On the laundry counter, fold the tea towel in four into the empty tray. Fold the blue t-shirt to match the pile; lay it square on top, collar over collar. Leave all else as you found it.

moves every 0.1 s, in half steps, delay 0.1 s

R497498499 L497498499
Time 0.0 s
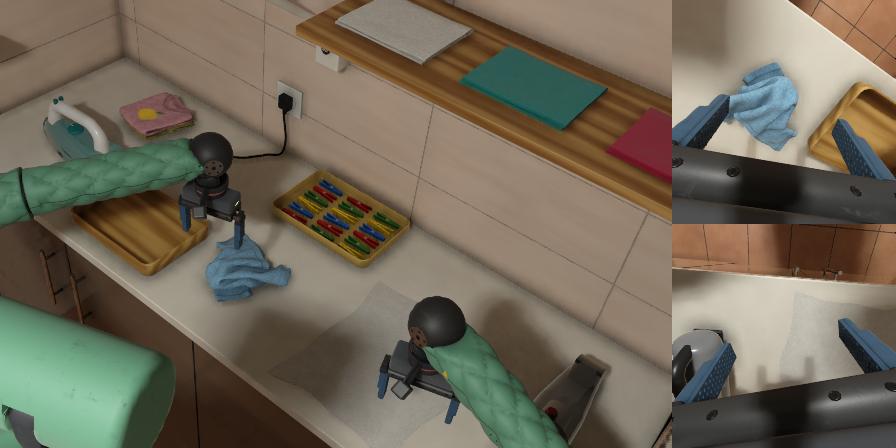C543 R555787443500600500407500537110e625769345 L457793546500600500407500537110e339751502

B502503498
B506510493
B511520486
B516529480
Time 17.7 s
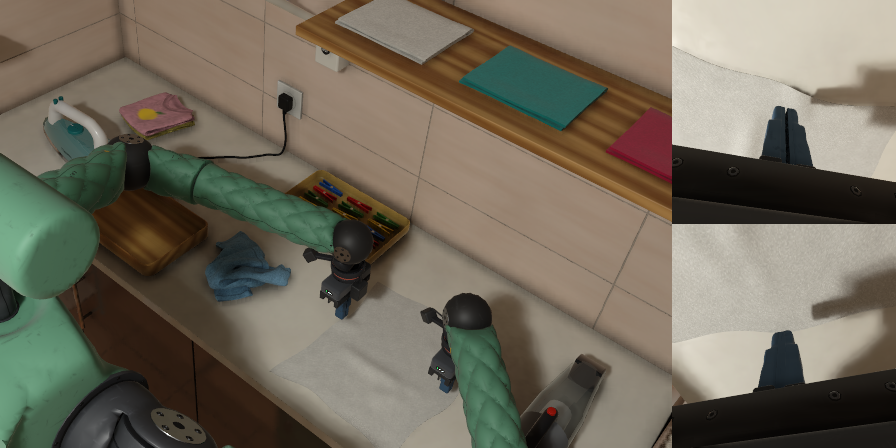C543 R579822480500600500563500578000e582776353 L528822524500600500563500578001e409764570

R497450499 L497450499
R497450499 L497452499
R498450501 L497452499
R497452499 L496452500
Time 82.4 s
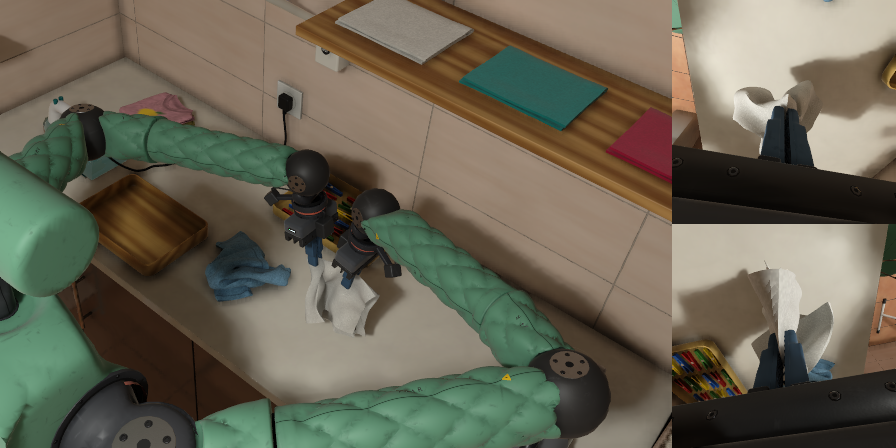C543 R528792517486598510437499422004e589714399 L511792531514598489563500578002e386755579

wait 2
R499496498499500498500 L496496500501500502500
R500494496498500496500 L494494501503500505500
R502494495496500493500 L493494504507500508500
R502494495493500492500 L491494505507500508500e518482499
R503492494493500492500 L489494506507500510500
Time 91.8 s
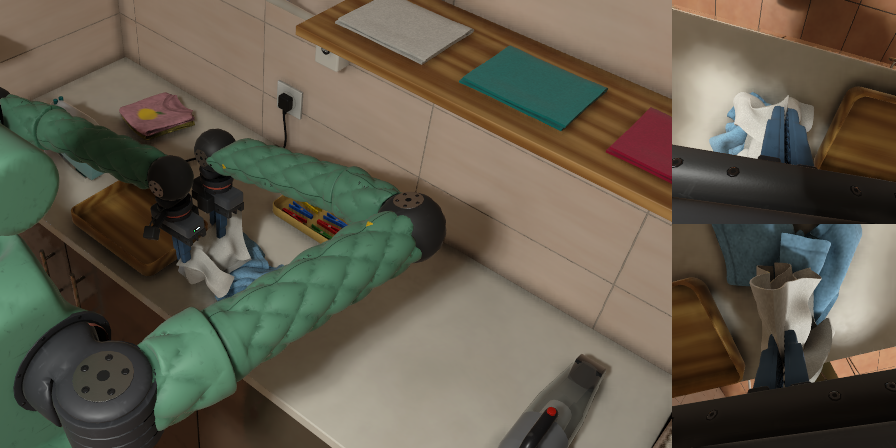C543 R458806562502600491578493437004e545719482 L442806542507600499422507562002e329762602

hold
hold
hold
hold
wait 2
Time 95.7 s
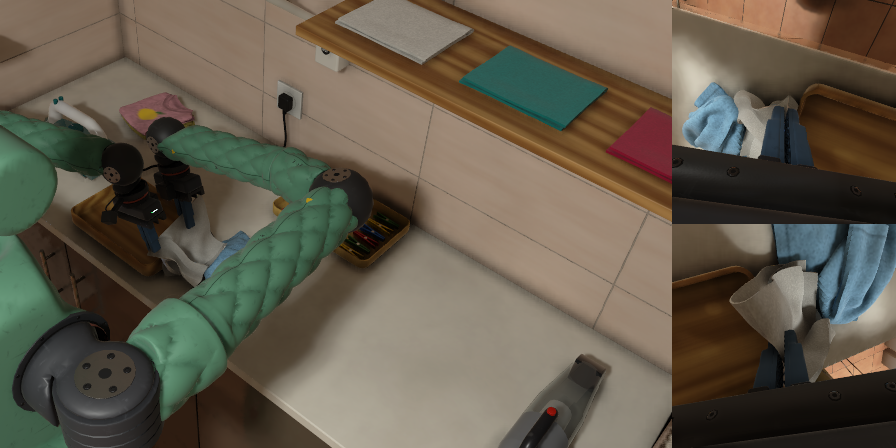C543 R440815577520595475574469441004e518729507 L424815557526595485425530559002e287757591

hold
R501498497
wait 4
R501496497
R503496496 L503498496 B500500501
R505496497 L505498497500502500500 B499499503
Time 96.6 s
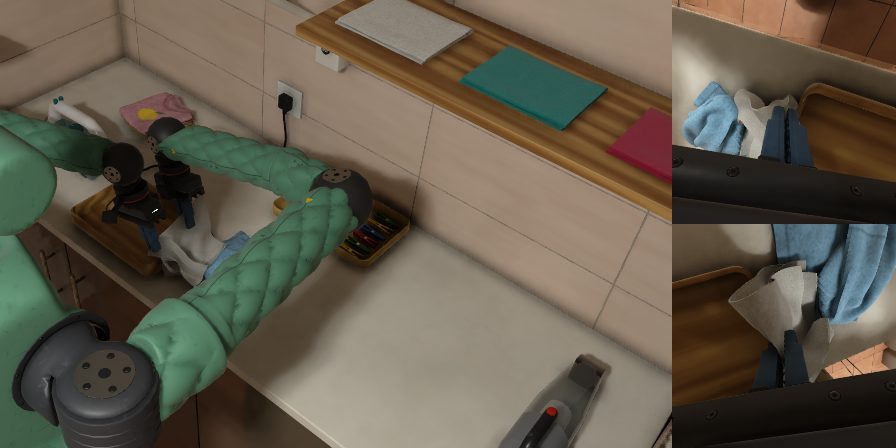C543 R440815577520595475574469441004e518729507 L424815557526595485425530559002e287757591

R508498498500502500500 L506498499 B499499504
R510496497 L508496498500502500500 B498498505
R513496500500502500500 L511496499500504500500 B498497507
R517494498502504499500 L514496497 B498497508
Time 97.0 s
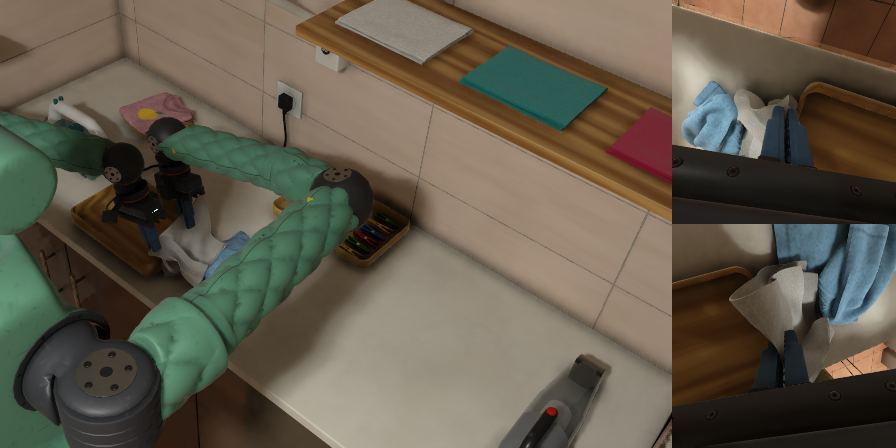C543 R440815577520595475575469441004e518729507 L424815557526595485426530560002e287758589

R521496498502504499500 L517496498500504500500 B497497509
R524498498500504500500 L520498498500504500500 B496496510
R525496500500504500500 L521498500500504500500 B496495512
R528496501500506500500 L524498503501506502500 B496495514
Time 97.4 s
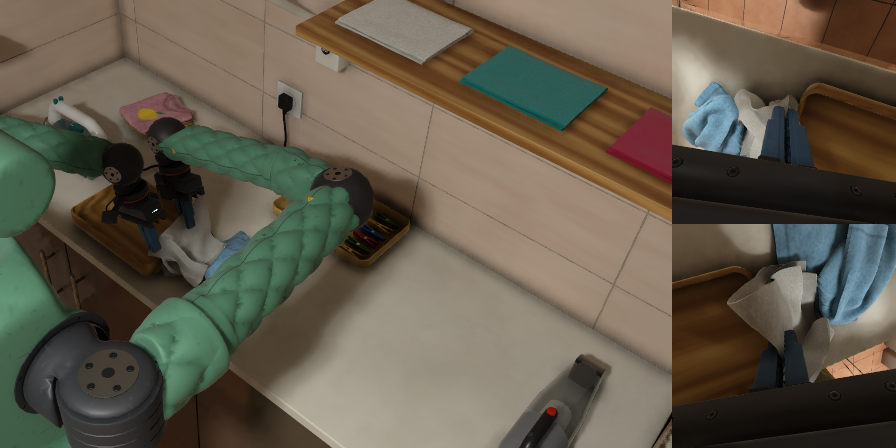C543 R440815577520595475575469441004e519729507 L424815557527595485425530559002e286759585

R530496500502506499500 L524496503501506502500 B495495514
R532498501502506499500 L526496502500506500500 B495494515
R534496500500506500500 L529496503500508500500 B495493517
R537496501500508500500 L533498502500508500500 B494493518
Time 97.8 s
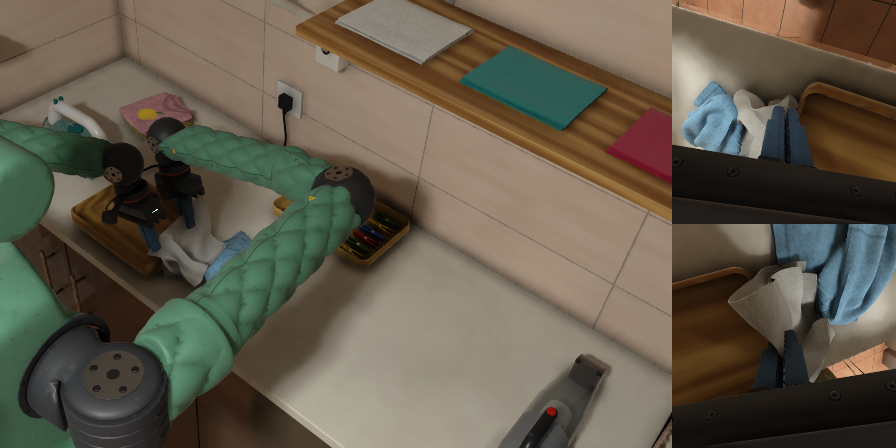C543 R440815577520595475574469441004e519729508 L424815557526595485425530560002e286761580

R537496501500508500500 L533498502500508500500 B494493518
R539496501500508500500 L534498504500508500500 B493492520
R541496500502508499500 L534496504500508500500 B493492521
R543496499502508499500 L536496503500508500500 B493492521
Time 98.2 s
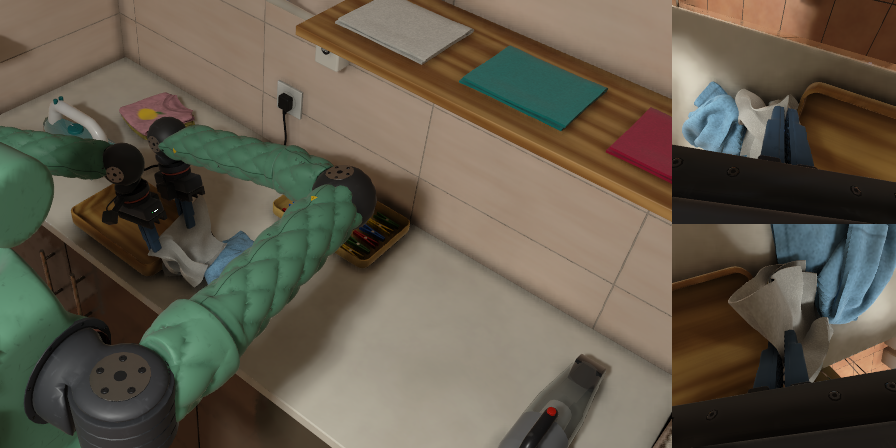C543 R440815577520595475574469441004e520729508 L424815557526595485425530560002e285764573

R546496500500508500500 L539498504500510500500 B493492522
R546498500500508500500 L541498505500510500500 B493492523
R547498502500510500500 L540498506500508500500 B493491523
R549496503500510500500 L541498505500510500500e549506519 B492490524
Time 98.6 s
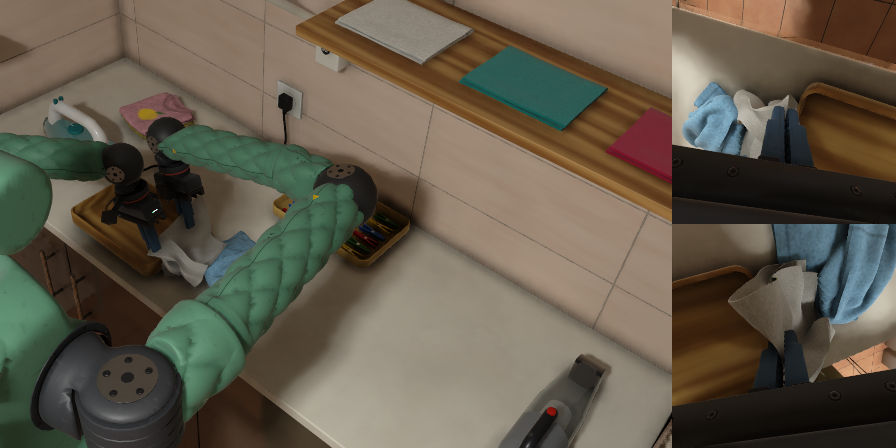C543 R440815577520595475574469441004e521729509 L424815557526595485425530559002e284766565

R550496500502508499500 L543496504500510500500e550504521 B492491523
R550496500502510499500 L543496504500510500500 B492491524
R548496501500510500500 L541498505500510500500 B492491525
R548496501500510500500 L540498506500510500500 B493491524
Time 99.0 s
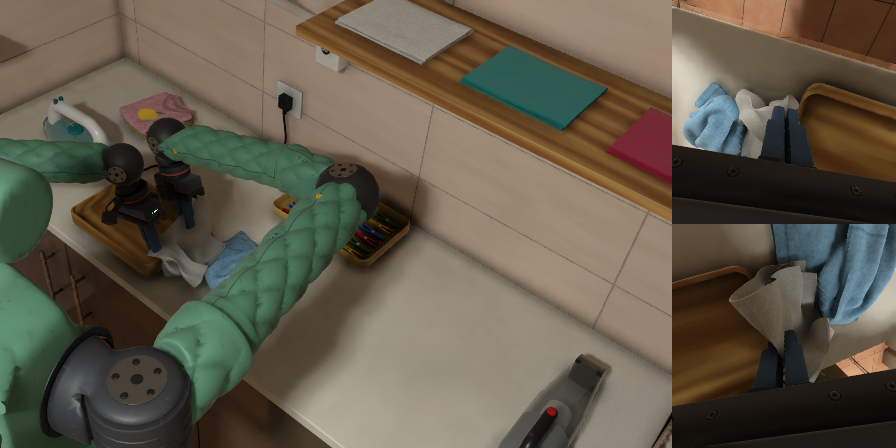C543 R440815577520595475574469441004e521729510 L424815557527595485426530560002e284767557

R549498503500510500500 L542498507498510501500 B492490524
R551496502500510500500 L544498506498510501500 B492490525
R550494500502508499500 L545496503500510500500 B493491524
R550496500502508499500 L541496505501510502500 B493491524
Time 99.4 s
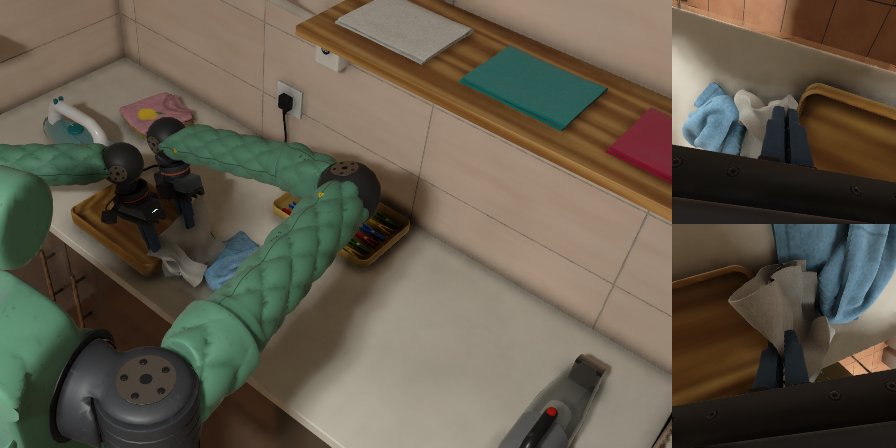C543 R440815577520595475574469441004e523728511 L424815557526595485426530559002e285768548

R547498502500510500500 L540498506501510502500 B492491523
R546496500500510500500 L540498506500508500500 B492491523
R546496500502508499500 L539496504500508500500 B493492522
R544496501502508499500 L539496504500508500500 B493492522
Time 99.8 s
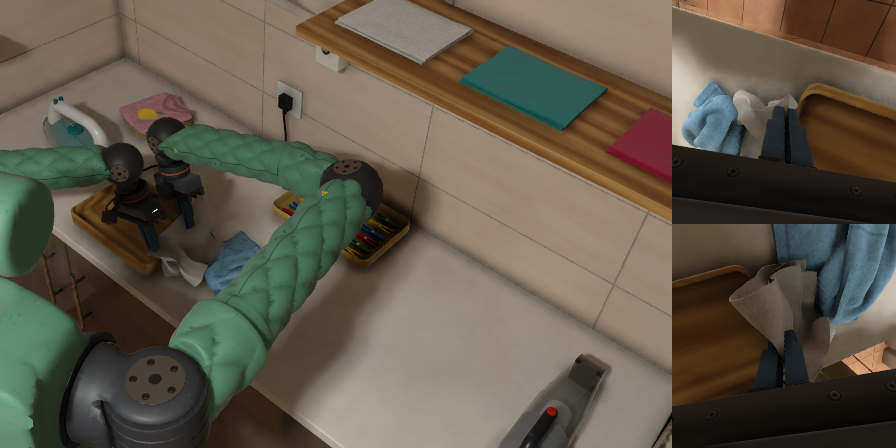C543 R440815577520595476574469441004e523728512 L424815557526595485425530559002e286769540

R542496502500508500500 L537498505500508500500 B493492521
R541496500500508500500 L534498504500508500500e541502517 B494492520
R541496500500508500500 L534498504500508500500e542498518 B494493519
R539498501500506500500 L533498502500508500500 B494493518
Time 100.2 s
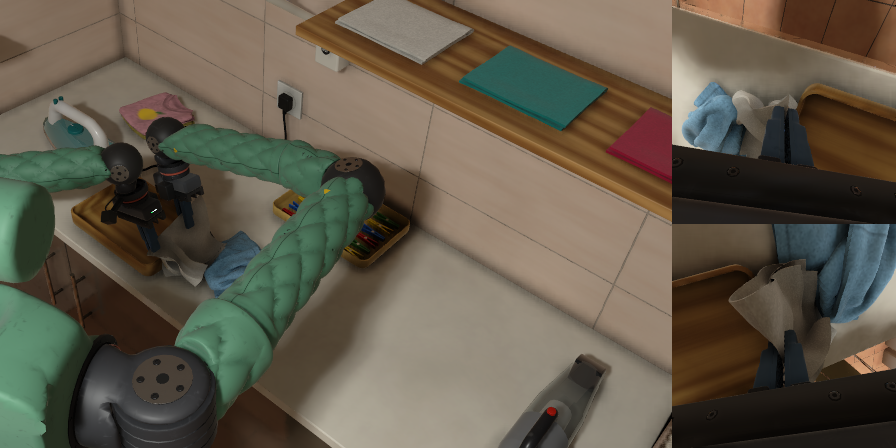C543 R440815577520595475574469441004e524728514 L424815557526595485425530559002e287769533

R535498502500506500500 L530498502500508500500 B494493517
R534496500502506499500 L529496503500506500500 B495494516
R531496499502506499500e507498496 L526498502500506500500 B495494515
R528496501500506500500e505500497 L524498503500506500500 B495494514
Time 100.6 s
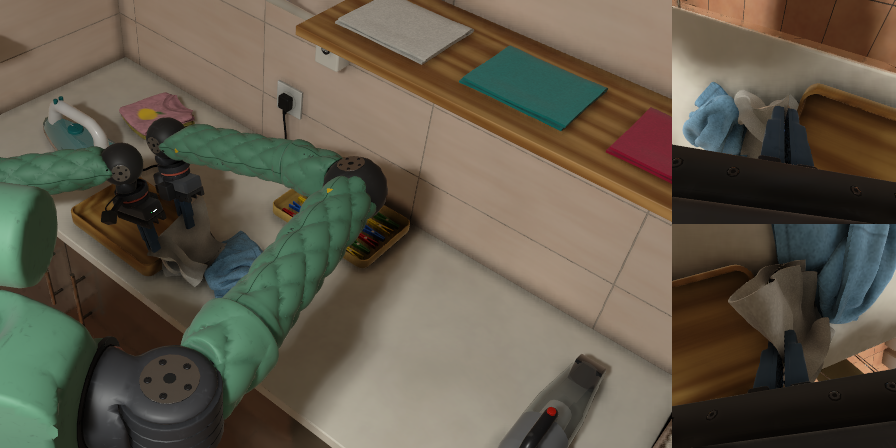C543 R440815577520595476575469441004e525727515 L424815556527595485425530559002e289769527

R525496500500506500500e502506499 L522498502501506502500 B496495513
R525498500e504510498 L519498501 B497496512
R521496500500504500500e502510499 L517498502500504500500 B497496510
R518498499e498514501 L513500502500504500500 B497497509
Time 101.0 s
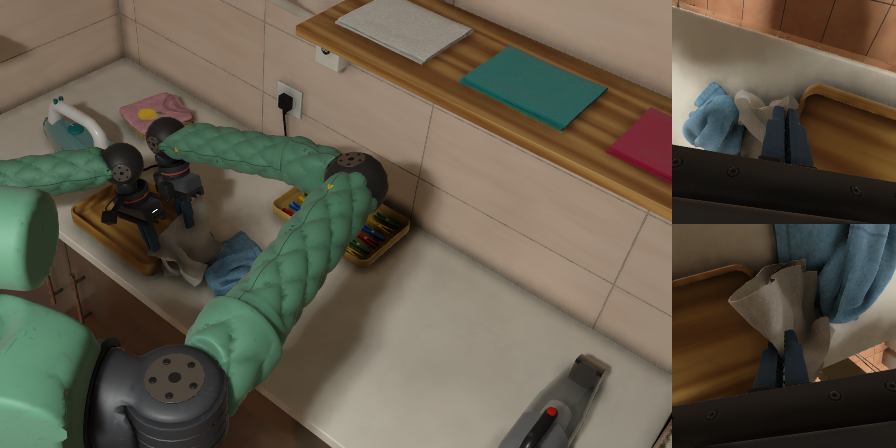C543 R440815577519595475575469441004e526727516 L424815556526595485425530559002e290769524

R515496499502502499500 L512496501 B497497508
R511496499502502499500 L508496498500502500500 B498498506
R508496498500502500500 L507498496 B499498504
R504498500 L504498498 B499499503
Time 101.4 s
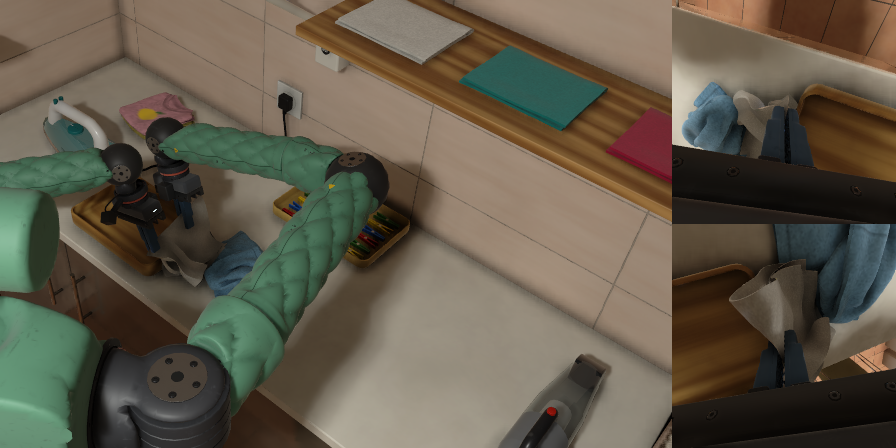C543 R439815577520595476575469441004e526727516 L424815556526595485425530559002e291769522

R504498500 L504498498498502501500
hold
L499496498500500500500
hold
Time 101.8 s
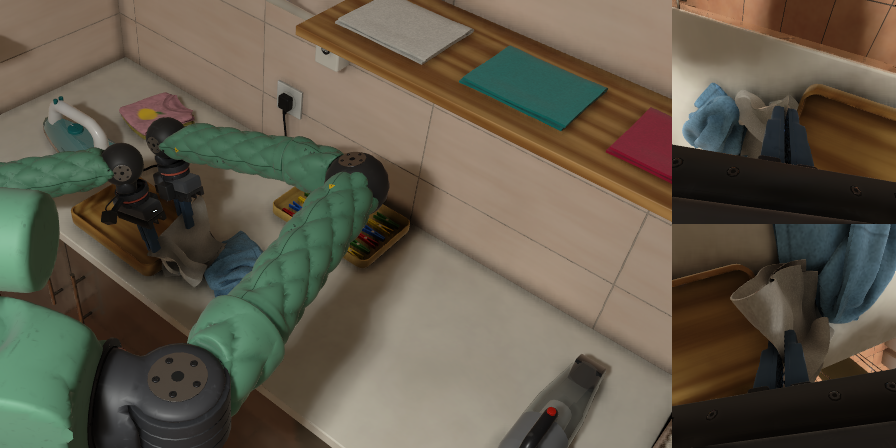C543 R439815577520595475575469441004e526727516 L424815556526595485425530559002e291769521

L498498496
L498498496
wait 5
Le505480509
Le501456515
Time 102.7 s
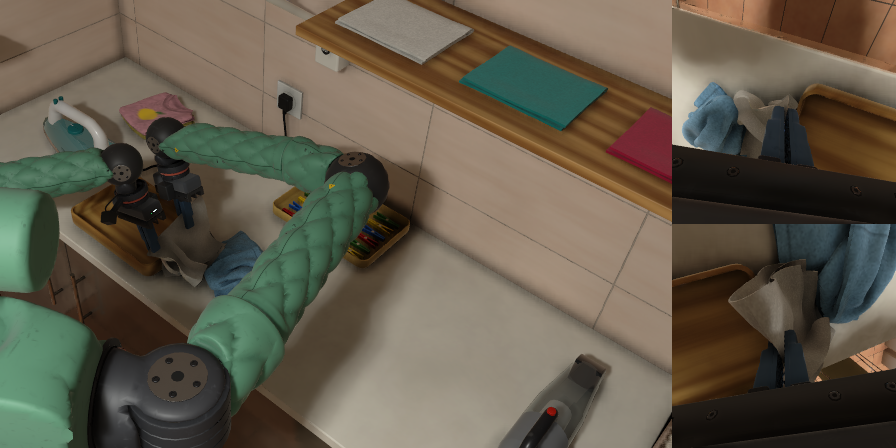C543 R439815577520595476575469441004e526727516 L424815556526595485425530559002e291767522

R501496497 Le502446517
Le504448516
L501496497e507446517
Le509446516
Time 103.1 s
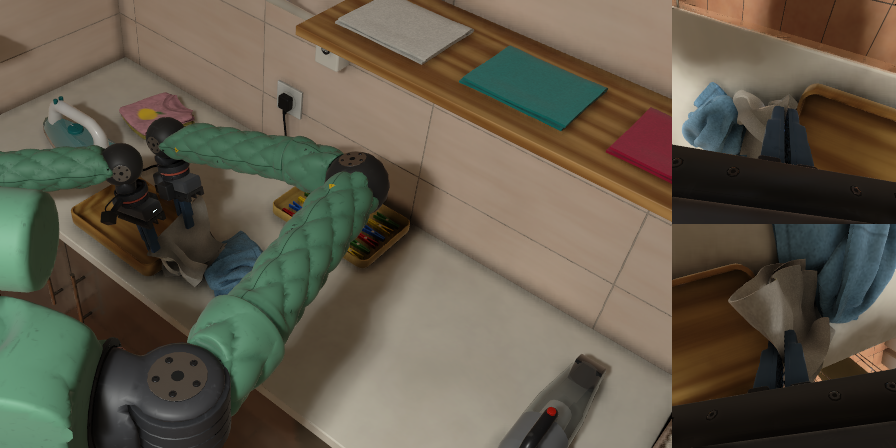C543 R439815577520595476575469441004e526727516 L424815556526595485425530559002e290754525

Le510446515
Le510462510
hold
hold
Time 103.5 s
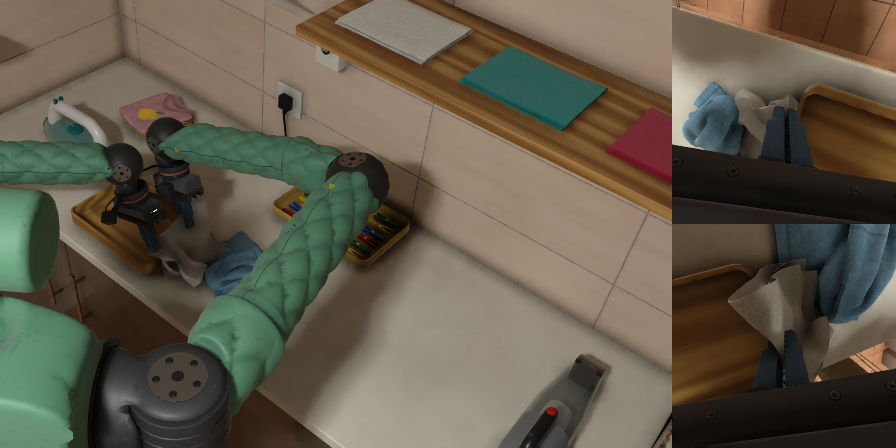C543 R439815577520595476575469441004e526727516 L424815556526595485425530559002e290745527

hold
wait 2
R499498498 L497498499
R498498501 L496498500
R495500503 L495500503
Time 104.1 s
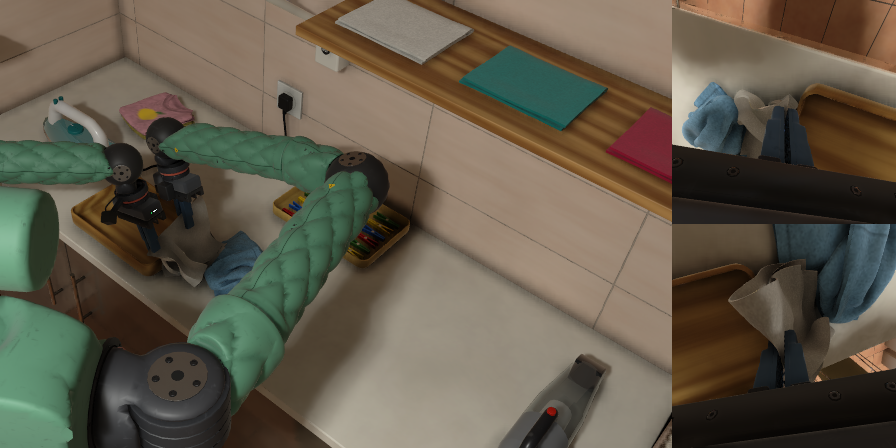C543 R439815577520595476575469441004e526727516 L423815557526595485425530559002e290745527

R494500506499500498500 L493502504499500498500
R491502509 L489504508
R488504511501500497500 L485506510497502499500
R485504515500502496500 L482506512496502497500
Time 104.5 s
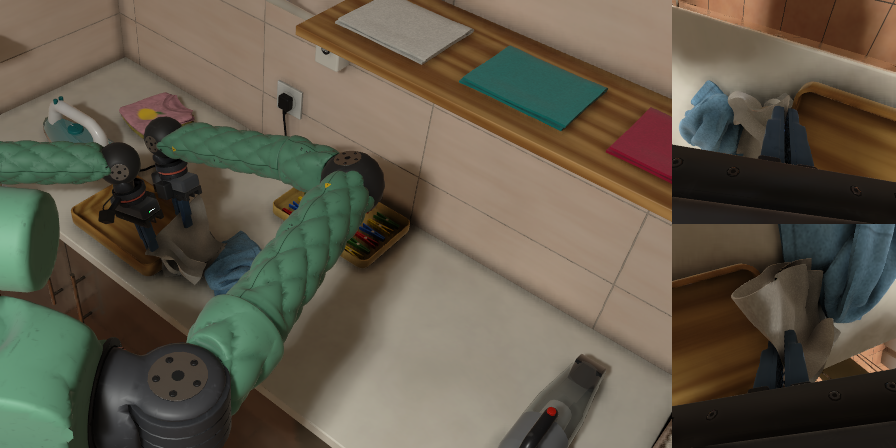C543 R438816579520595475575468441004e522728518 L422816559527595484426531559002e288746526

R484506516 L481508515496500497500
R479508516501500497500 L477510517496500497500e499510498
R478510519500500496500 L476510518
R476510520 L475510516497500499500
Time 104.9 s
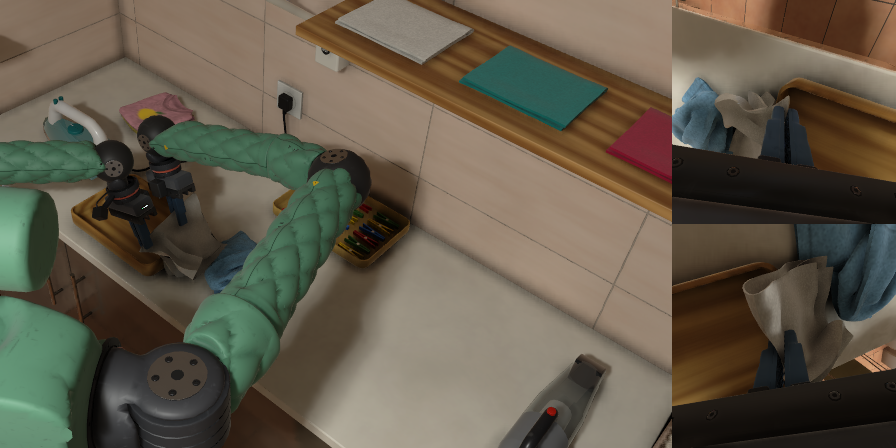C543 R433819583523594474573466441004e515730521 L417819563529594482427534559002e285747524

R476510518499500498500 L475512516496500497500
R476510518498500496500 L474512519
R476510520 L473512517497500499500
R475510521499500498500 L473510517496500497500
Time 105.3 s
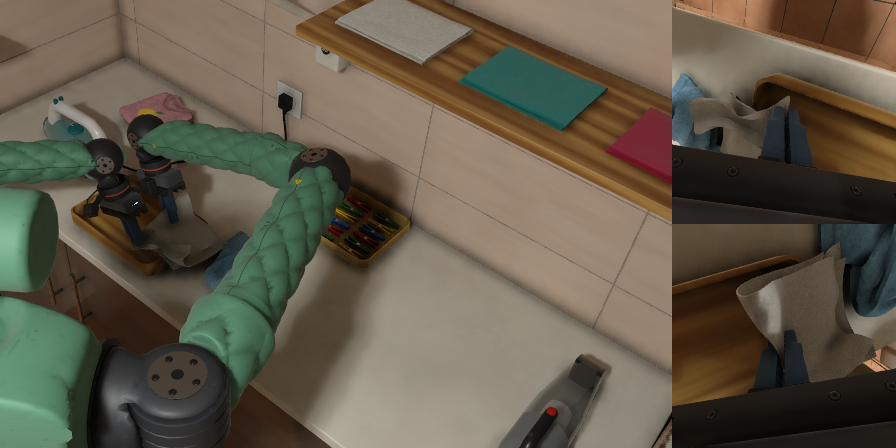C543 R428822587525593472572463441004e506732524 L412822567531593480428536558002e282750522

R476510520499500498500 L476510518
R476510520500498496500 L476510518499500498500
R478510519 L476510518499500498500
R476510520499500498500 L474510519496500497500
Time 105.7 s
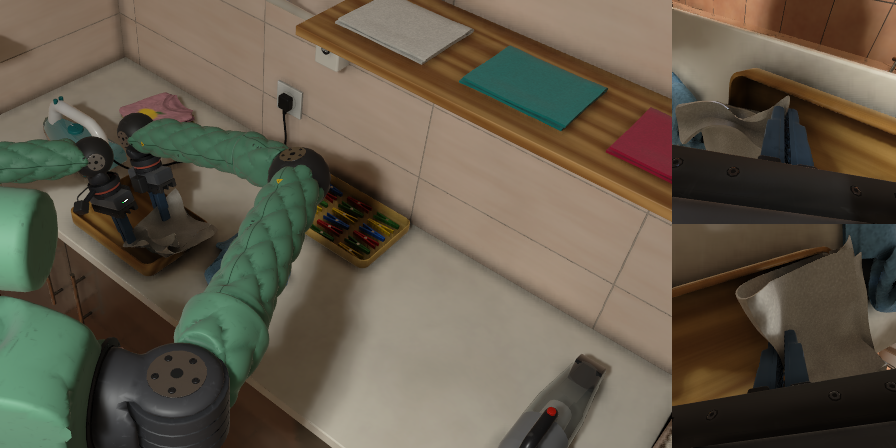C543 R422825592527592471572461442004e497735527 L406825572533592479428539558002e279752520

R476508518499500498500 L476510518
R476508520498500496500 L476510518499500498500e504512500
R476506520 L476508518499500498500e504512500
R476506520499500498500 L474512519499502498500e507514501
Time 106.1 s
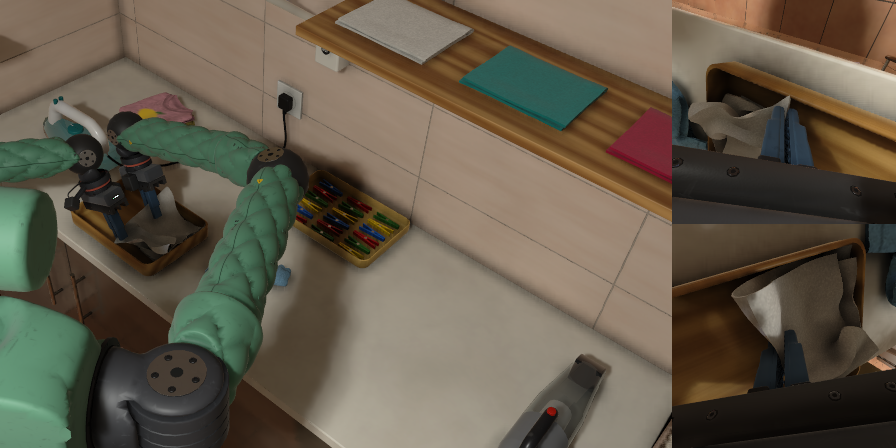C543 R416827597529591469571458443004e487738529 L400826577535591477429542557002e277753519

R476506520 L472514520
R473508521501500497500 L470518521498500501500
R475506521 L469518519
R476504520 L471518518
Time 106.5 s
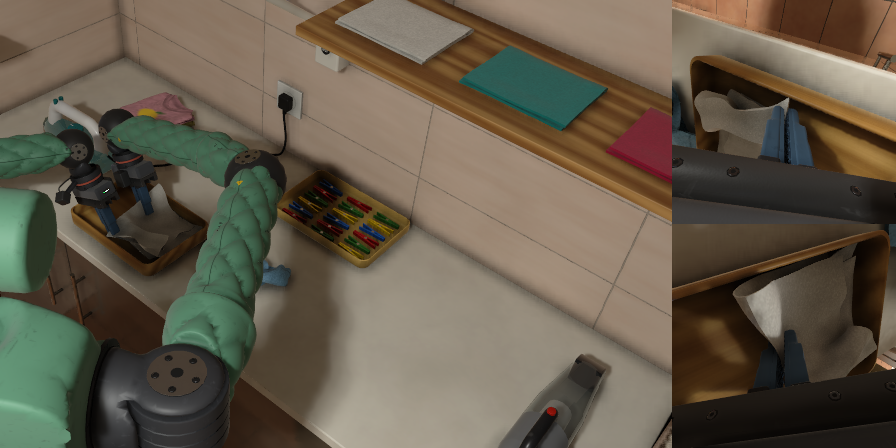C543 R410829601530590469570457443004e476741530 L394828582536590475430544556002e276755518

R480502518500498500500 L476508515502500499500
R484498513 L481500510
R486496508502500499500 L484500509
R490496507 L489500506
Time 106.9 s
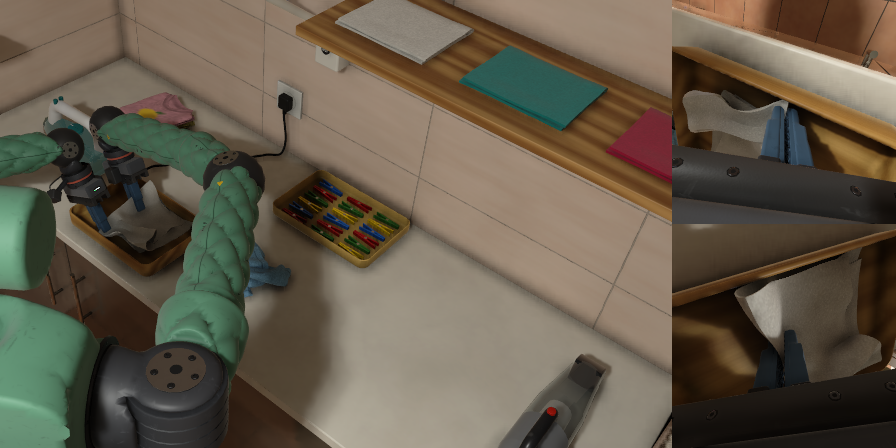C543 R405830606530590468570457444004e468742530 L389830586537590476430544556002e274755517

R492498507 L491500505
R496500505 L493500504
hold
R502498499
